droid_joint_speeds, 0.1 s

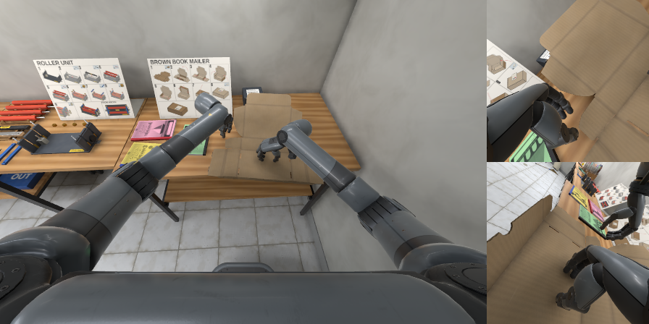R joints 31 31 -36 87 58 -66 -40, 594 -119 23, 5 -12 -99, 31 95 -10, 40, tips 17 19 123, 26 76 125, 6 75 124, -15 76 121. L joints 49 20 -42 63 37 -62 21, 712 85 76, -11 3 -99, -94 32 11, 28, tips 17 -25 123, 26 -69 125, 6 -69 125, -15 -69 121. Torso joints 702. Base. Head 0 54. Camera 122 -1 647, 59 0 -81, 0 -100 0

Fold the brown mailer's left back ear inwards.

[0.00, 0.00, 0.00, -0.01, 0.01, 0.00, -0.01, 0.57, 0.000, 0.000, 0.000, 0.000, 0.000, 0.000, 0.000, 0.000, 0.000, 0.000, 0.000, 0.000, 0.01, -0.01, 0.00, -0.01, -0.01, 0.00, 0.00, 0.71, 0.000, 0.000, 0.000, 0.000, 0.000, 0.000, 0.000, 0.000, 0.000, 0.000, 0.000, 0.000, 0.000, 0.000, 0.000, 0.00, 0.00, 0.00]
